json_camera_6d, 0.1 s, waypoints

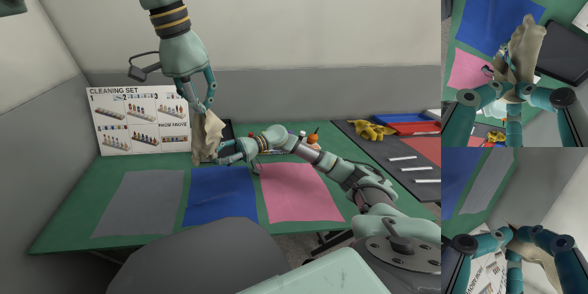R -15 43 513, -94 33 -10, -16 -68 -71, 6, tips 0 -11 147, 10 6 147, -9 5 147. L -48 -97 358, 19 63 75, -86 -27 44, 1, tips 0 8 146, 7 -5 145, -7 -5 144. Base. Head -17 43. Camera 507, 0 -73 -68
{"right": {"position": [-0.015, 0.043, 0.513], "rotation": [0.303, 0.651, -0.696, -0.160, -0.685, -0.711], "gripper": 0.006, "thumb": [0.000, -0.011, 0.147], "index": [0.010, 0.006, 0.147], "middle": [-0.009, 0.005, 0.147]}, "left": {"position": [-0.048, -0.097, 0.358], "rotation": [-0.479, 0.728, -0.491, -0.857, -0.266, 0.442], "gripper": 0.001, "thumb": [0.000, 0.008, 0.146], "index": [0.007, -0.005, 0.145], "middle": [-0.007, -0.005, 0.144]}, "base": [0.000, 0.000, 0.000], "head": [-0.300, 0.750]}

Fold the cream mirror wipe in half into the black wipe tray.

{"right": {"position": [-0.016, 0.042, 0.512], "rotation": [0.303, 0.651, -0.696, -0.160, -0.685, -0.711], "gripper": 0.000, "thumb": [0.000, -0.006, 0.147], "index": [0.005, 0.003, 0.147], "middle": [-0.004, 0.002, 0.147]}, "left": {"position": [-0.048, -0.098, 0.359], "rotation": [-0.486, 0.725, -0.488, -0.853, -0.273, 0.445], "gripper": 0.000, "thumb": [0.000, -0.002, 0.139], "index": [-0.006, 0.003, 0.137], "middle": [0.003, 0.001, 0.138]}, "base": [0.000, 0.001, 0.000], "head": [-0.302, 0.750]}
